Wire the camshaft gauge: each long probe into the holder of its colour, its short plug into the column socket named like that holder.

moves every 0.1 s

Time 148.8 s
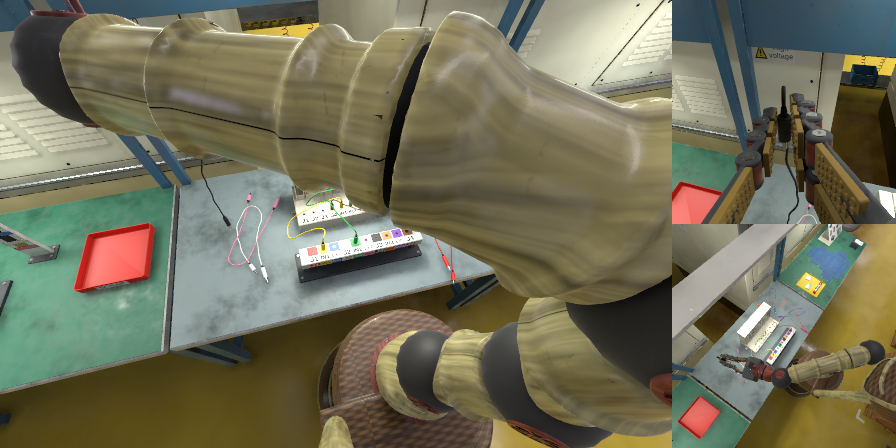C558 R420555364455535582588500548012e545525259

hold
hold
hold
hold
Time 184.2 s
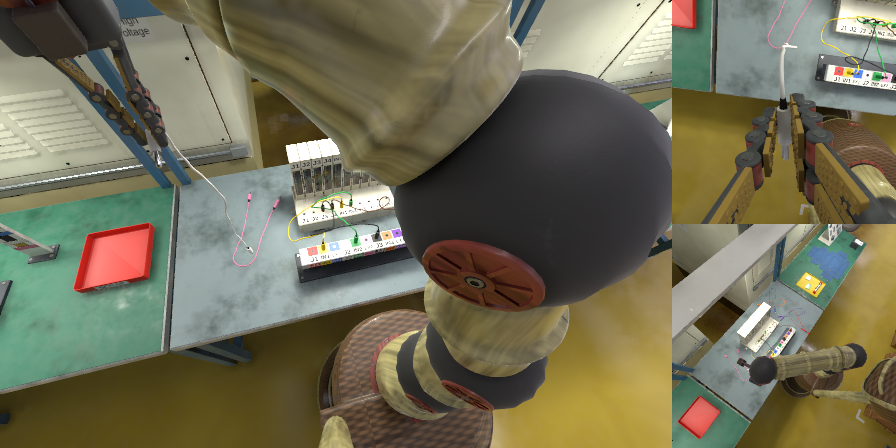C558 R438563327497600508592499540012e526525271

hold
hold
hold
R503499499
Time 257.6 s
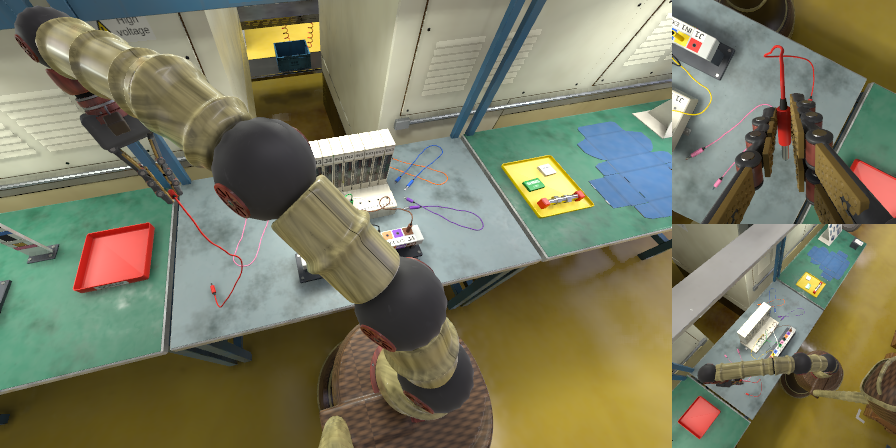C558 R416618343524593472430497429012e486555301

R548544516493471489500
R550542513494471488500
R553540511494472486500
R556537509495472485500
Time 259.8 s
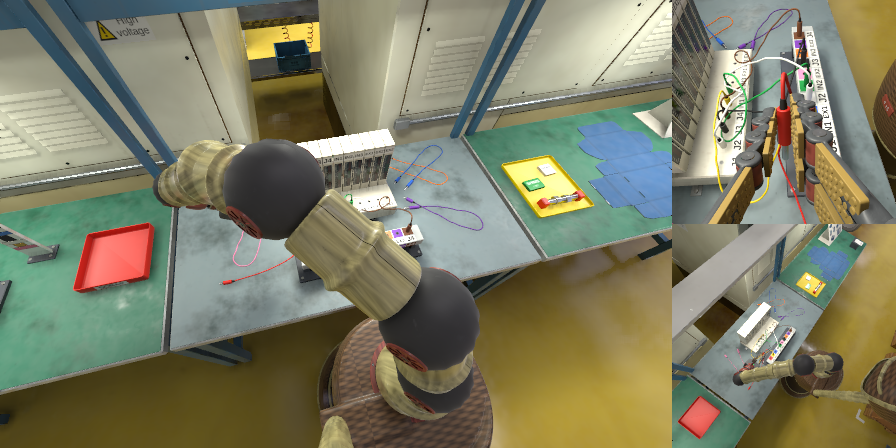C558 R471657356580557517521499402012e488558297

R515511488503489493500
R528523477506478485500
R532532469509471480500
R524532471510472481500
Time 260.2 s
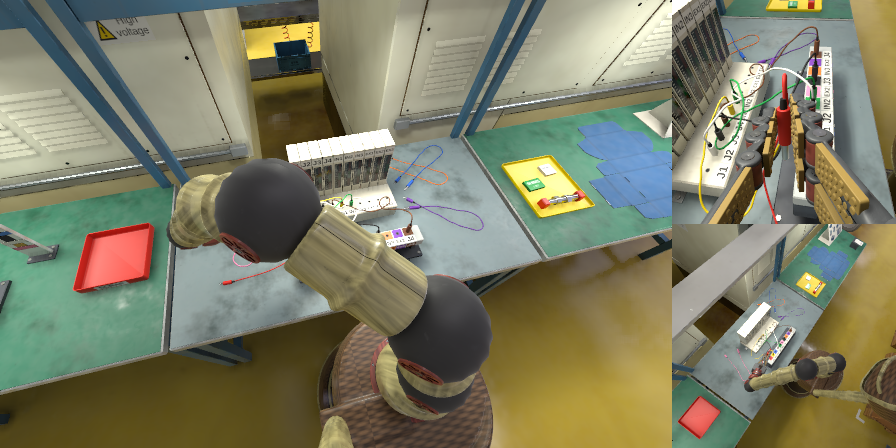C558 R479665349582542540544500410012e487559289

R515536480511475483500
R508536490510478485500
R504530496508483489500
R503520497506488493500
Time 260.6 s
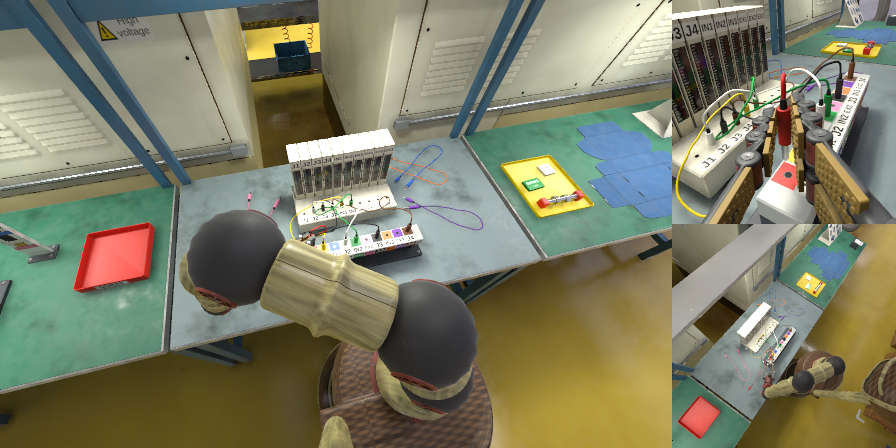C558 R483679345571517569570499428012e476572283

R503509498
R503502498501498500500
R501498500
hold
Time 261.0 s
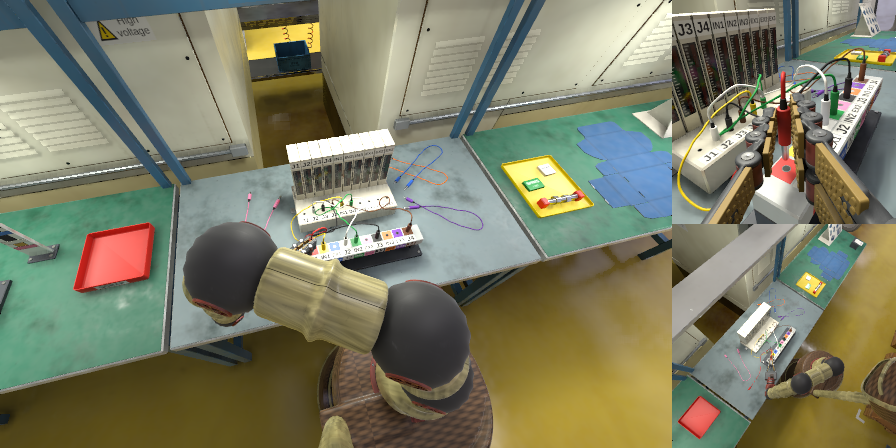C558 R483682344567513573574500432012e474575282

hold
hold
hold
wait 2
R501503499501500499500
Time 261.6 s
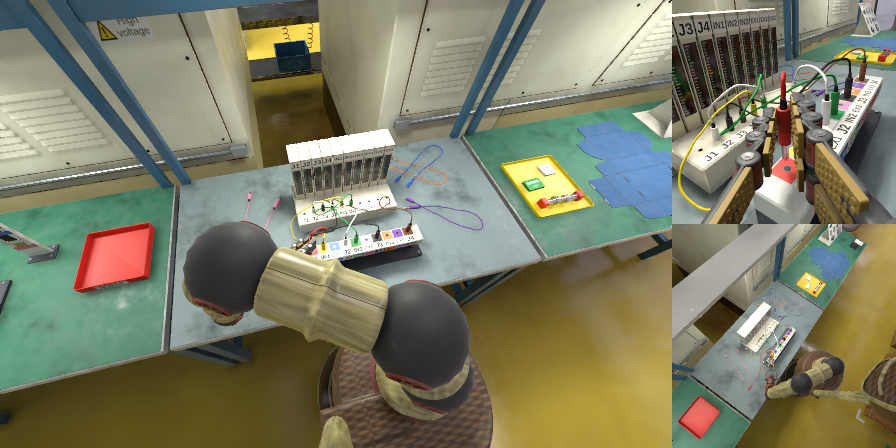C558 R483682344567513573573500432012e474575282

R501506498501500498500
R501507498
R501505499
R502505499
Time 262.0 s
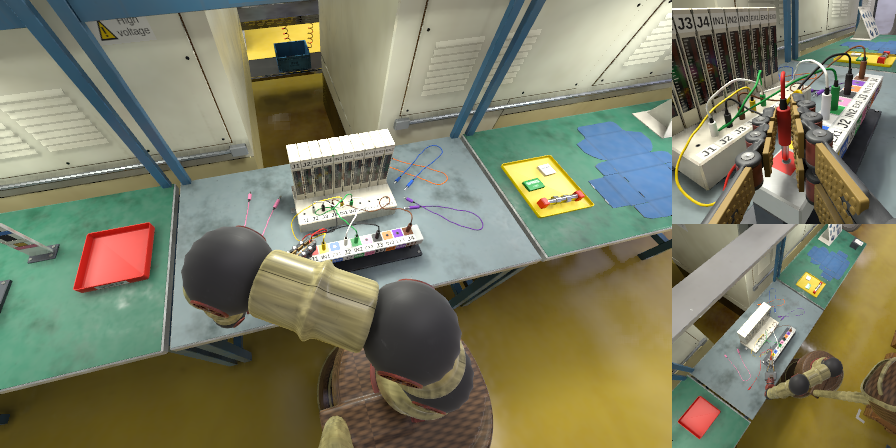C558 R483685344568511573573499432012e472579282

R502507499
R502508499
R501508500
R501507500
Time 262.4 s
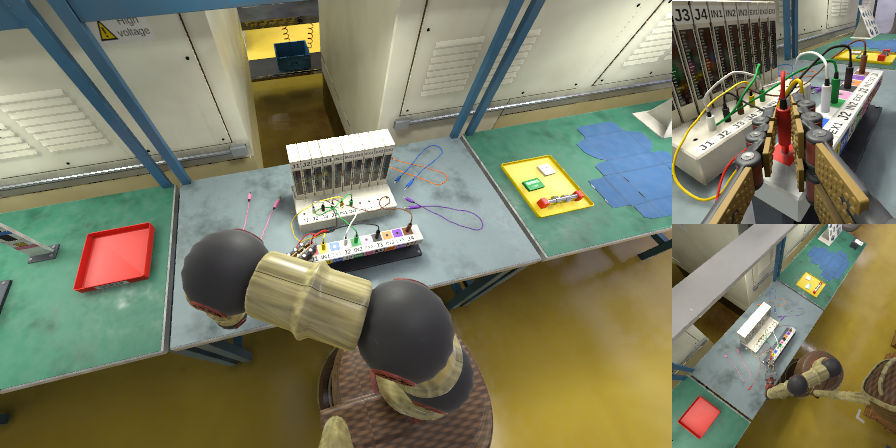C558 R483688344568511573573499432012e471582283

R501507500
R502508500
R502509500
R502510500
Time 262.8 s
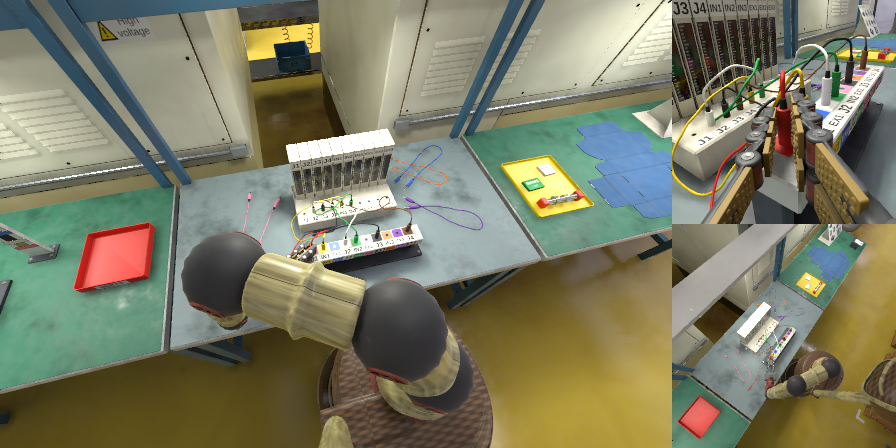C558 R483691344568511573573499432012e469585284

R502509500
R502508500
hold
hold
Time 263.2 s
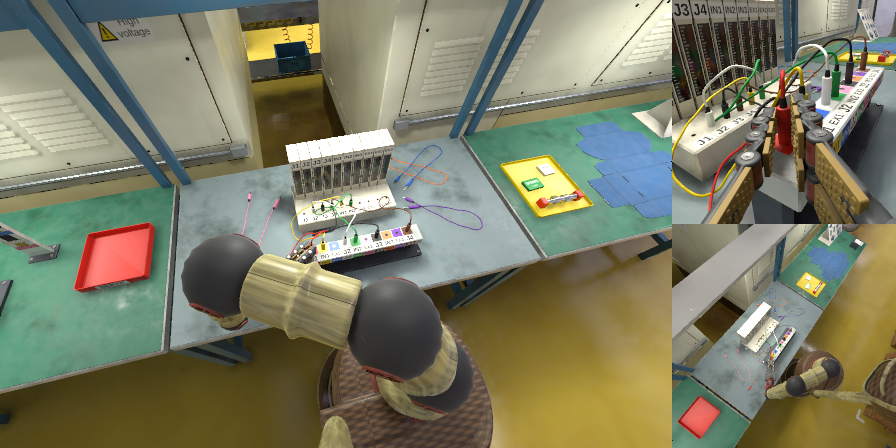C558 R482692345568509573573499432012e467587285

hold
R502502500
R502499500
R502498500
hold
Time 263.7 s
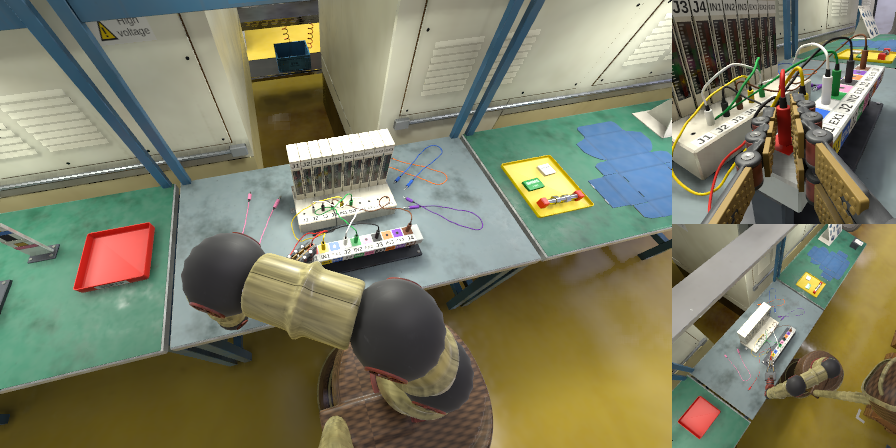C558 R483691344568511573573499432012e469585284

hold
R501498499500500501511
hold
R501499499
hold
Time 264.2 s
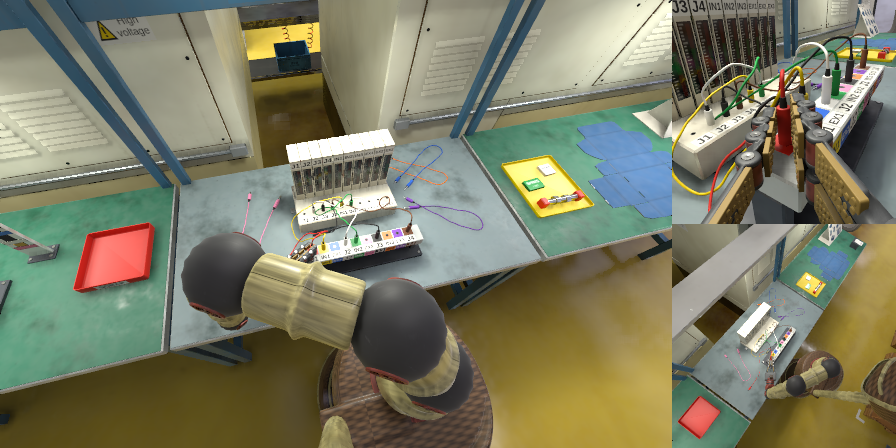C558 R483691344568511573573499432013e469585283

hold
hold
hold
hold
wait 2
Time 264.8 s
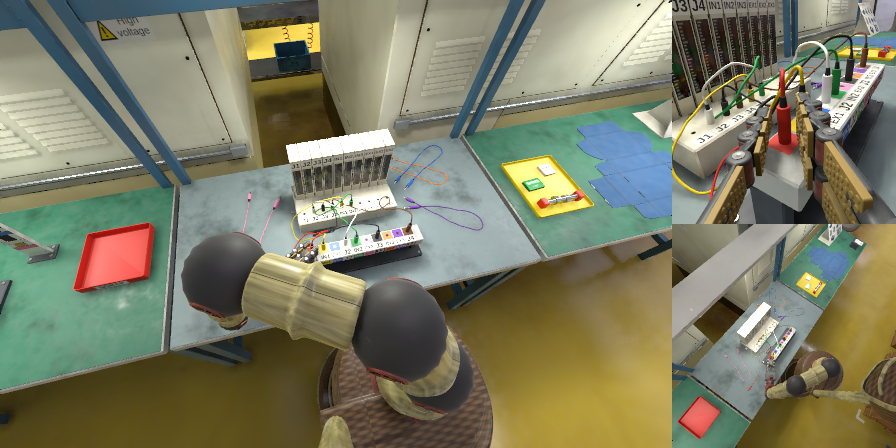C558 R483692344568511573573499432023e469585283

R499496497
R495491493
R492482489
R491471488
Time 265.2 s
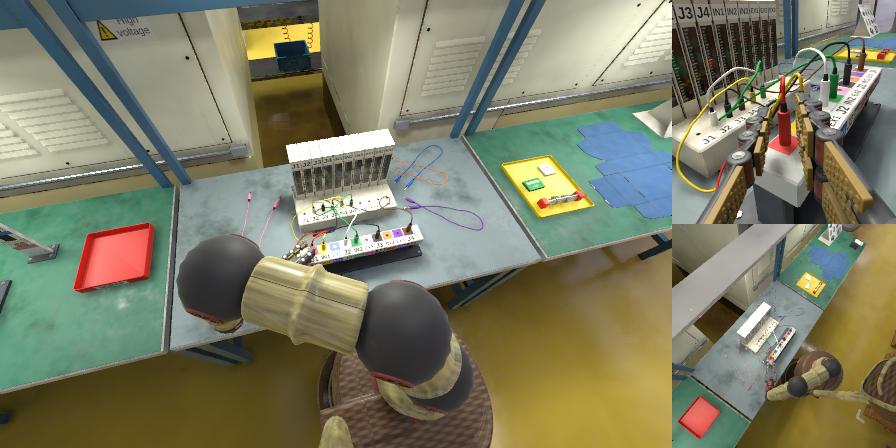C558 R481689342567511573574499432023e470582281

R492470490496501504516
R492478494490503510500
R489489497484505516500
R481495498479506520500
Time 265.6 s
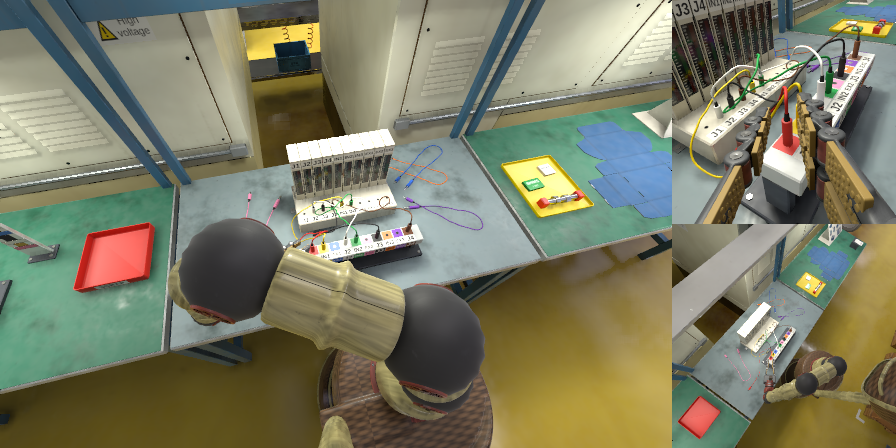C558 R476680339567533567571499429029e478568278

R472500497477505523500
R465502495477505525500
R460504494477504526500
R456504493477504527500
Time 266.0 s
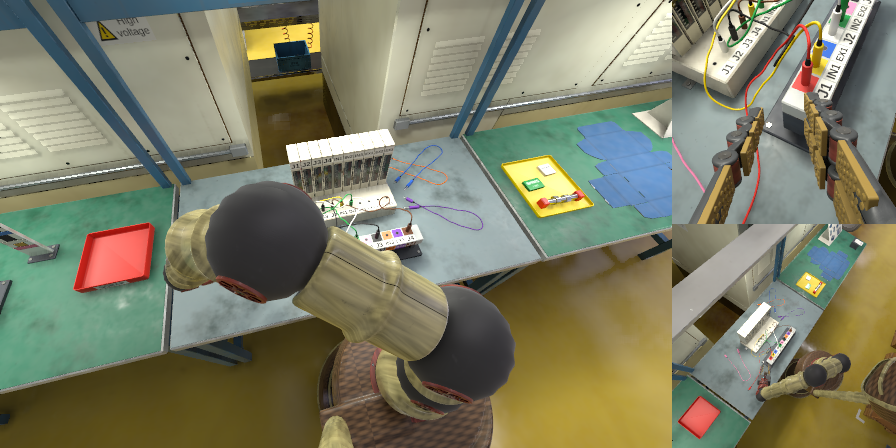C558 R461682337552572545566499425039e489555280

R453504492477503527500
R451502491477503527500
R450500489478502527500
R449498487478502528500
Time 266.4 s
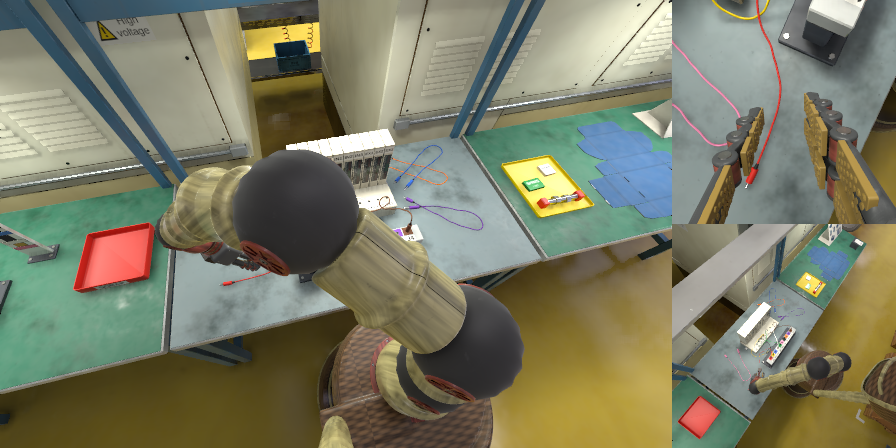C558 R440683333522596517564500423039e496549284

R450495486479502527500
R454493487480502525500
R462492489484502521500
R473493492488502516500
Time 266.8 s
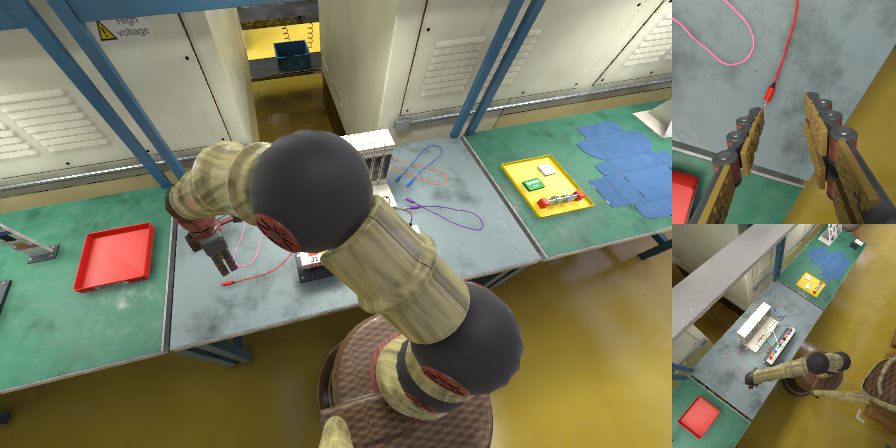C558 R422681328490599493561500421039e499548288

R485495494492501510500
R495498496
hold
hold
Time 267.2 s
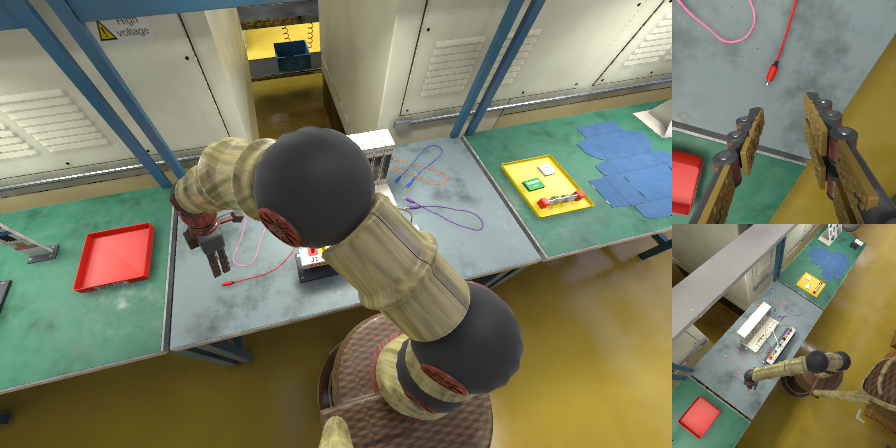C558 R419680327484598488561500421039e500548289

hold
hold
hold
R502499499
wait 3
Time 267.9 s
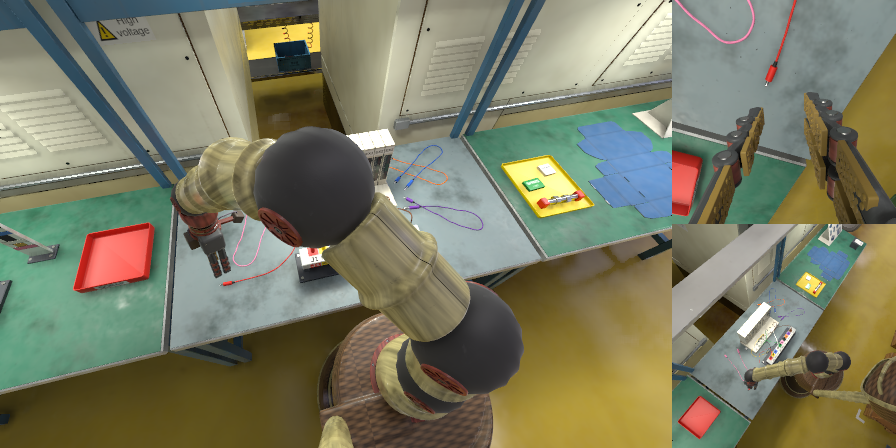C558 R420680327485598488561500421039e500548290

R501510500499504500500
R499523501497509499500
R498540503496515498500
R496547505496518499500
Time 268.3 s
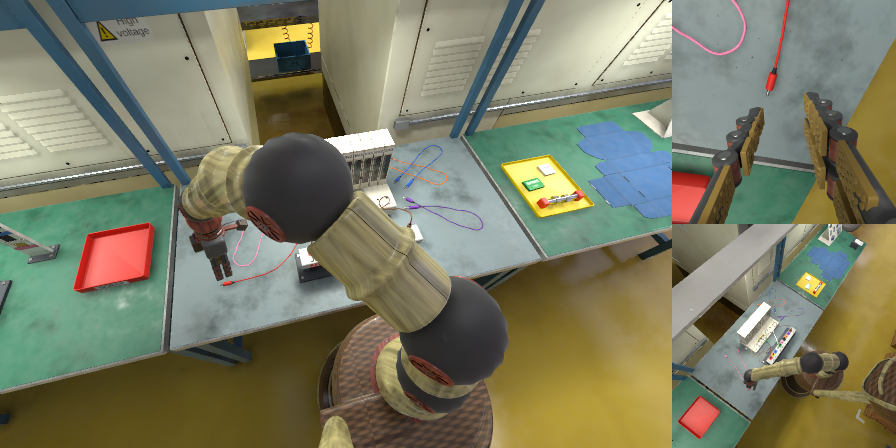C558 R418689328485598487551496414039e495553293

R499551505497519499500
R499545504497519499500
R499533503498515499500
R500522501499511500500
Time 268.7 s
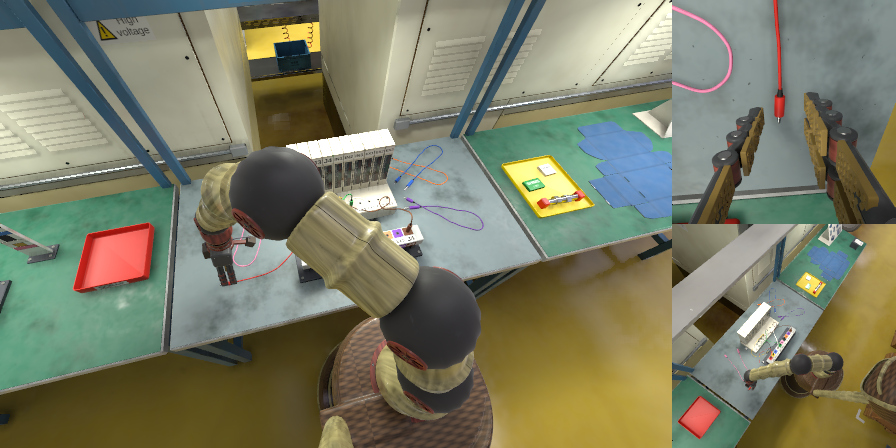C558 R418708330484598486529491405039e488563299

R501511499
hold
R501498499500500500500
hold
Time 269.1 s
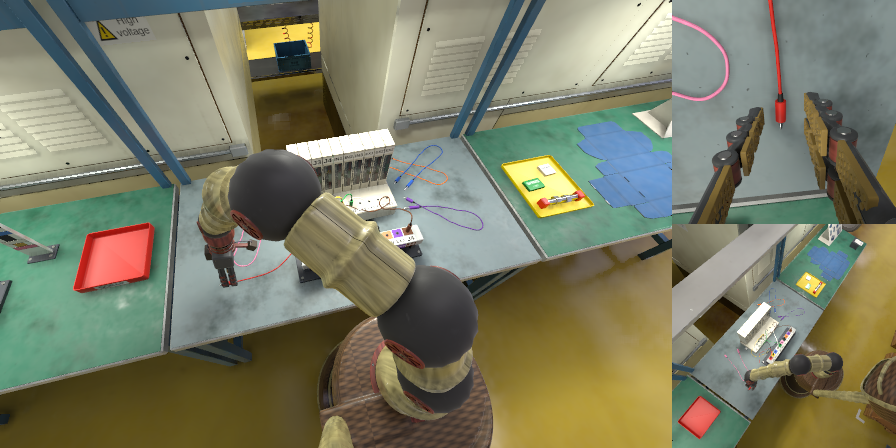C558 R418711330483598486524491403039e487565300

hold
R500507500500503500482
R499515501500505500500
R498519499500504500500
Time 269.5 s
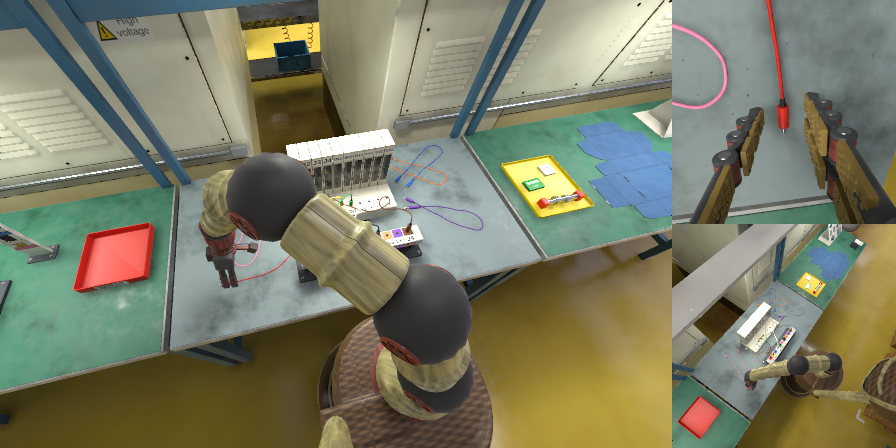C558 R417715331483598487520490402039e485567301

R497516499
R499514497
R499511497
R500507498
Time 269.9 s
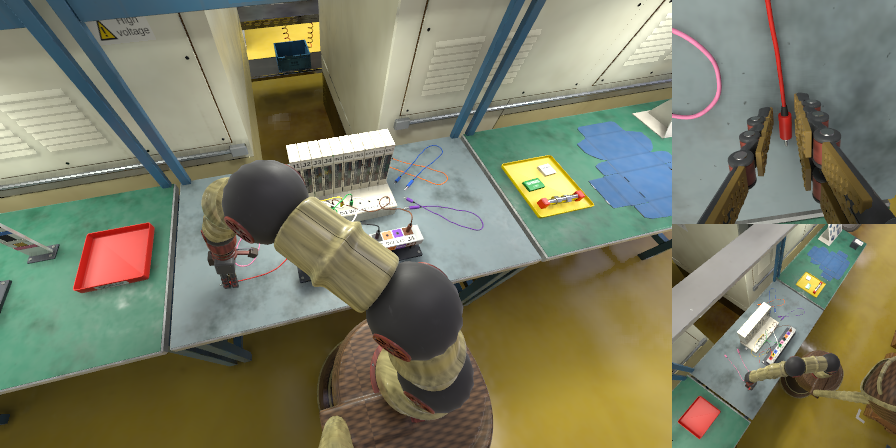C558 R416721330483598487519490402021e483571302

R500504499
hold
hold
R501500499500500501486
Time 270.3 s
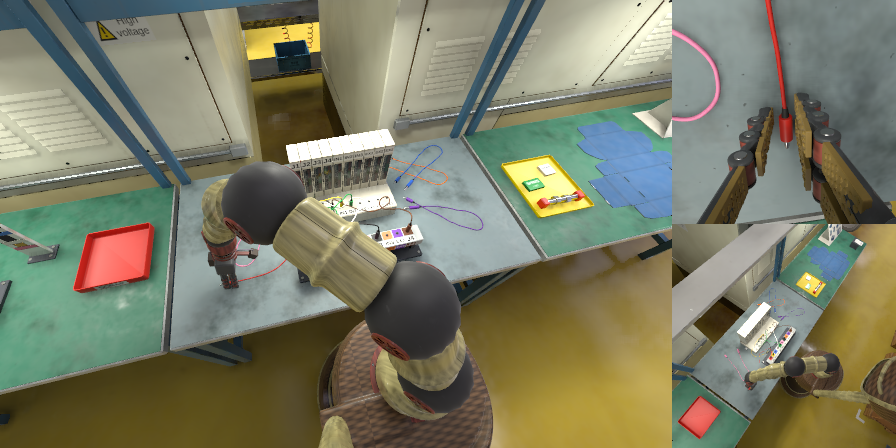C558 R416722330483598487519491402021e482572302

hold
R501499499500500500500
hold
hold
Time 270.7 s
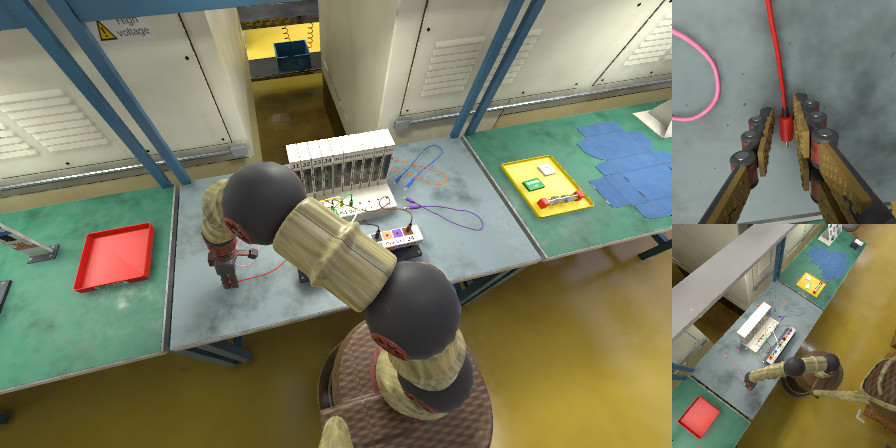C558 R416722330483598487519491402016e482572302

hold
hold
hold
hold
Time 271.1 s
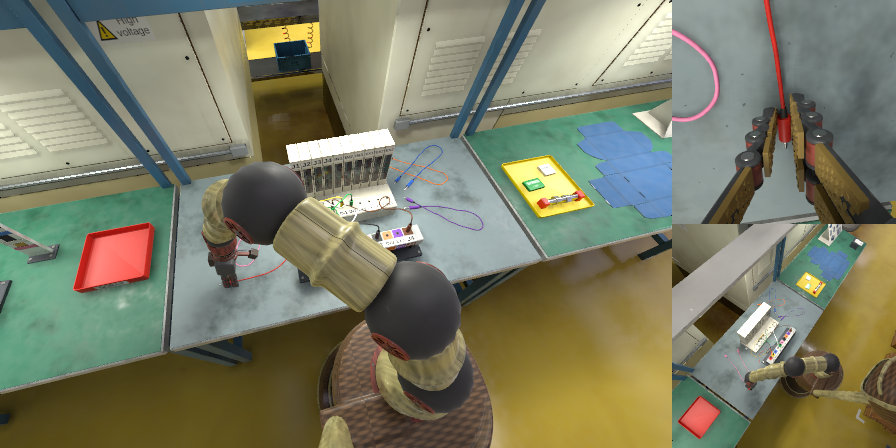C558 R416722330483598487519490402012e482572302

hold
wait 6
R501495500
R501490500
R501481500
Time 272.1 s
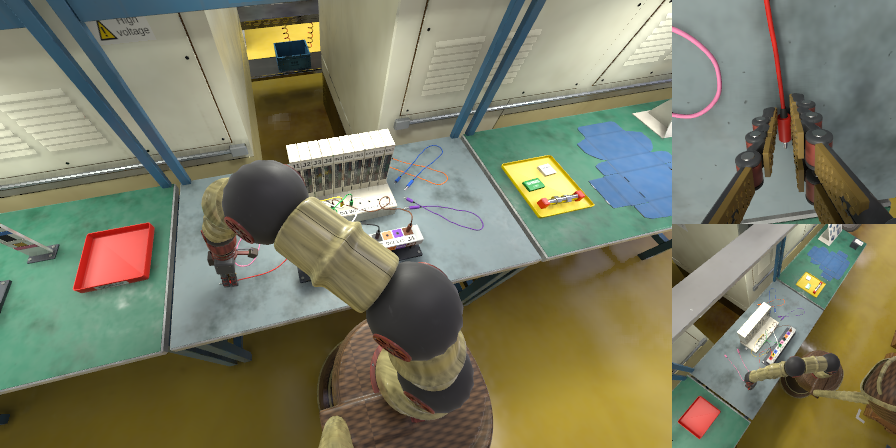C558 R416721330482598487519491402012e483571302

R501473499
R502463500501497497500
R504455502502495494500
R506445507502493490500
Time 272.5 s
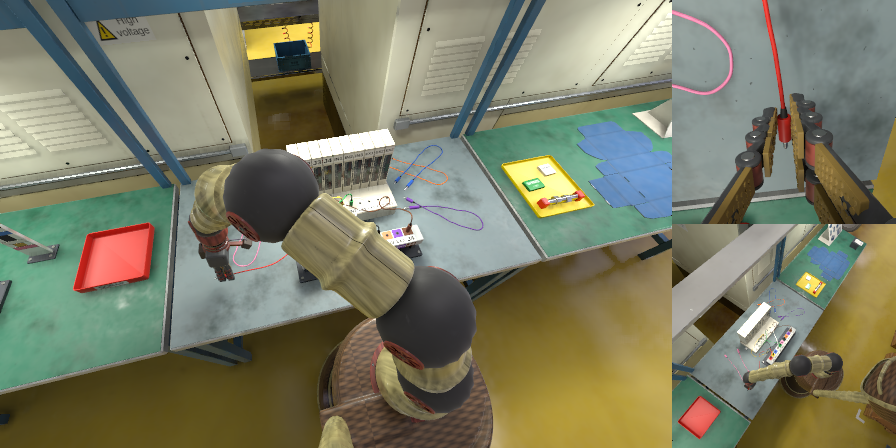C558 R416708330486598488522491403012e486563299

R509438512503492489500
R512434516504492488500
R515434519505492487500
R516436521505492486500
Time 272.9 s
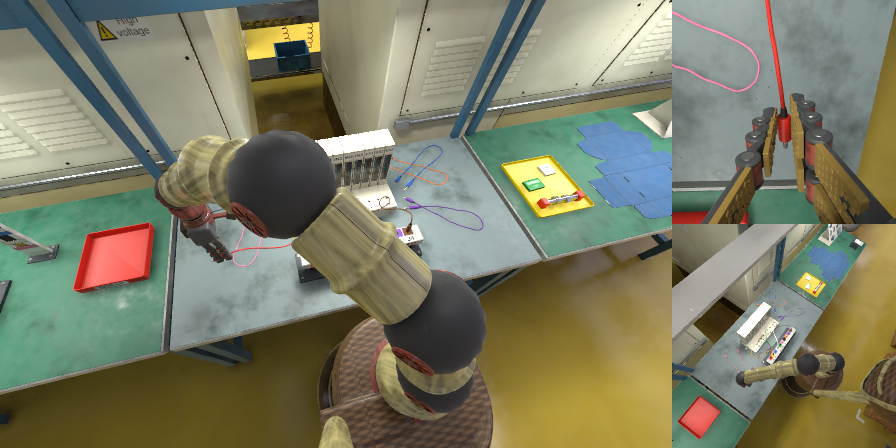C558 R420683336502600492531492405012e491553295

R517437523505493487500
R519438525506493487500
R520438527506493487500
R521440528506494486500
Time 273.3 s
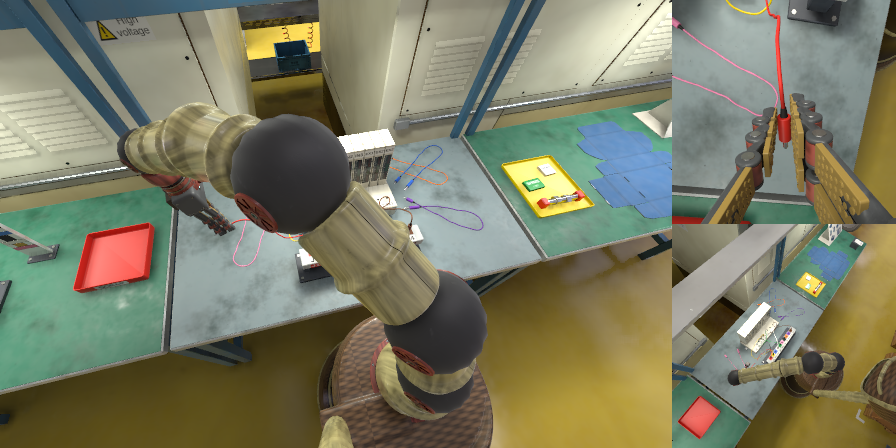C558 R428656348521598502540493409012e495547293

R522440529507494486500
R523442530507494486500
R523441530508494487500
R524442531508495487500
